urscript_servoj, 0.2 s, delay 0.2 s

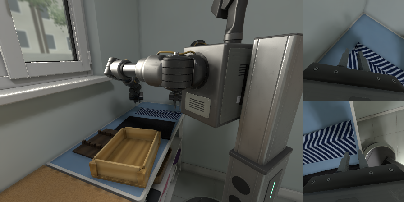R joints 108 1 -124 109 -64 2 67, 474 -103 94, 13 -18 -98, -80 -60 0, 26. L joints 92 19 -119 73 -24 -13 -63, 756 103 101, 63 -33 -71, -47 -88 0, 26. Torso joints 704. Base. Camera -295 565 456, 83 -48 -29, -50 -86 -2
servoj([1.8824, 0.0237, -2.1708, 1.9074, -1.1252, 0.0278, 1.1629]) # right
rq_move(196) # right
servoj([1.6005, 0.3233, -2.0728, 1.2806, -0.4127, -0.2235, -1.0956]) # left
rq_move(194) # left
set_torso([0.704])
set_base([0.000, 0.000, 0.0000])

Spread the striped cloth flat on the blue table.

servoj([1.8113, -0.0359, -2.1477, 1.8829, -1.1096, 0.0026, 1.2195]) # right
servoj([1.5792, 0.4545, -2.1562, 1.3332, -0.3138, -0.0113, -1.3481]) # left
